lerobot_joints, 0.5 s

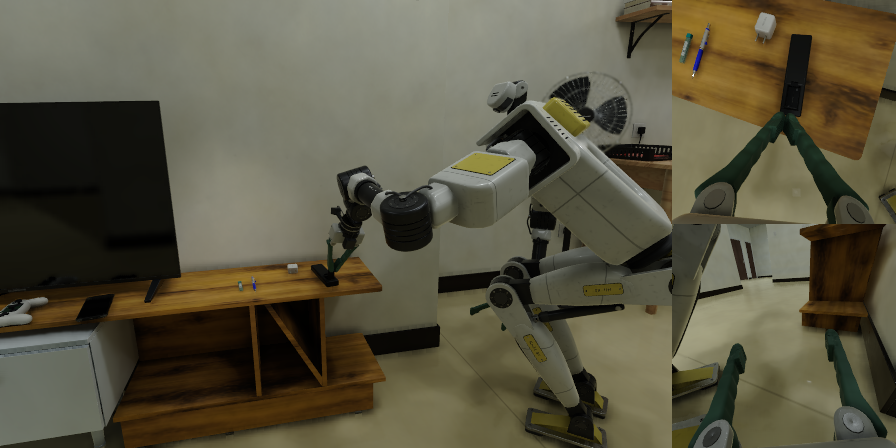R joints 51 37 -95 64 36 49 -152, 311 -137 223, 32 94 -12, 95 -31 8, 124. L joints 95 63 -46 114 -74 -27 -92, 682 392 542, 46 -13 -88, -56 -81 -18, 0. Torso joints 65. Camera -12 1405 988, 54 -81 -24, -83 -55 -3
{"right_j1.pos": 50.7, "right_j2.pos": 37.2, "right_j3.pos": -95.0, "right_j4.pos": 64.0, "right_j5.pos": 36.5, "right_j6.pos": 49.4, "right_j7.pos": -151.9, "right_grip.pos": 100, "left_j1.pos": 95.0, "left_j2.pos": 62.8, "left_j3.pos": -46.1, "left_j4.pos": 113.7, "left_j5.pos": -74.2, "left_j6.pos": -26.5, "left_j7.pos": -92.0, "left_grip.pos": 0, "t1.pos": 65.0}

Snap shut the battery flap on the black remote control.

{"right_j1.pos": 50.7, "right_j2.pos": 37.2, "right_j3.pos": -95.0, "right_j4.pos": 64.1, "right_j5.pos": 36.5, "right_j6.pos": 49.4, "right_j7.pos": -151.9, "right_grip.pos": 100, "left_j1.pos": 102.4, "left_j2.pos": 57.7, "left_j3.pos": -55.4, "left_j4.pos": 107.4, "left_j5.pos": -73.0, "left_j6.pos": -27.8, "left_j7.pos": -92.0, "left_grip.pos": 0, "t1.pos": 64.9}
